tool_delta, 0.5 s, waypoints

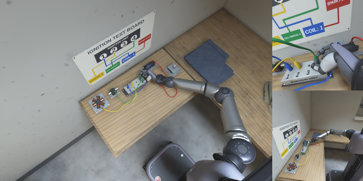R 29 961 470, -88 43 -19, -21 1 98, 2, tips 15 28 90, 16 48 92, 6 37 53, -8 36 48. Base. Camera 1015, 1 93 37, 100 -1 0

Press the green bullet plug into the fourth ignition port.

R489499505500500500498t503523486i504480484m500500499r500500500
